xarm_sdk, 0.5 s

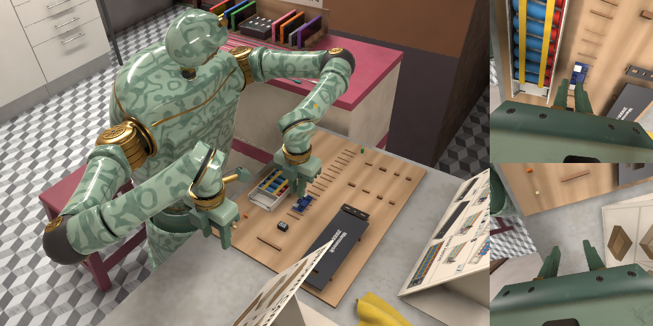R 468 -277 139, -1 0 -100, 100 -2 -1, 44. L 490 5 53, 0 0 -100, 100 3 0, 14. Base. Camera 916 -653 851, -51 55 -66, 78 62 -8
right.set_servo_cartesian([468.2, -277.5, 139.0, -179.7, -0.3, 88.8])
right.set_gripper_position(340)
left.set_servo_cartesian([490.2, 4.8, 52.9, 179.7, -0.2, 91.7])
left.set_gripper_position(108)
base.move(0.0, 0.0, 0.0)

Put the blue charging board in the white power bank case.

right.set_servo_cartesian([468.4, -277.8, 139.2, -179.7, -0.3, 88.8])
left.set_servo_cartesian([495.6, 8.8, 29.8, 179.5, 0.0, 91.8])
base.move(0.1, -0.1, 0.0)
